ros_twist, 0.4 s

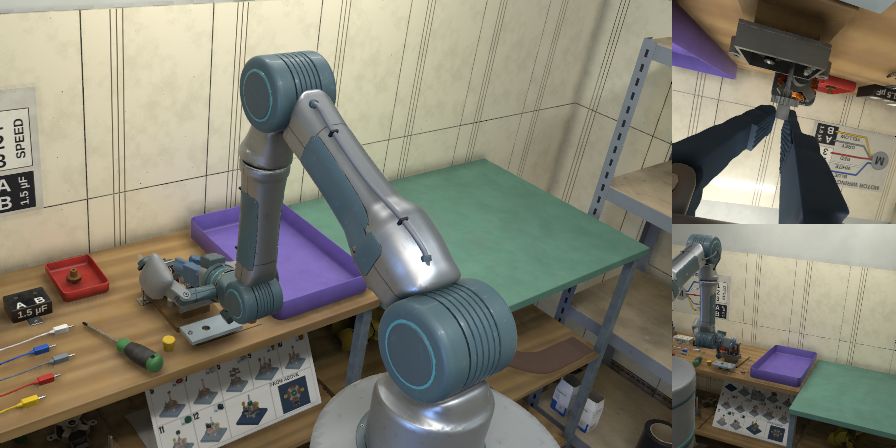R 644 -201 118, 91 -29 -30, 32 95 6, 12. Camera -208 717 930, 44 -76 -48, -82 -55 12

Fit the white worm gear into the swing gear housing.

twist: {linear: {x: 0.000, y: 0.001, z: -0.026}, angular: {x: 0.00, y: 0.00, z: 0.00}}
gripper: {position: 0.000}
